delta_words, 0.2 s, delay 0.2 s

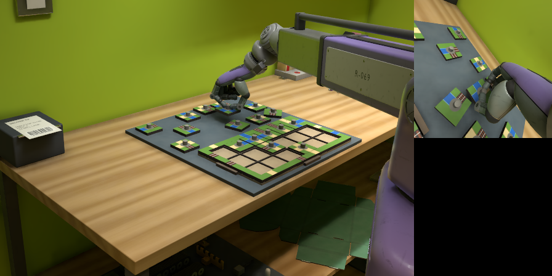R 76 477 1297, 0 100 0, -93 0 37, 0, tips 18 36 104, 19 59 104, 7 34 81, -9 30 73, -18 31 65. Camera 517, 2 40 92, 100 -4 0

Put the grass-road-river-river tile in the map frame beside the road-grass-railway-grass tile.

R right 92 up 6 near 58 tipaway 0t500502499i500498499m500500498r500499497l501500500
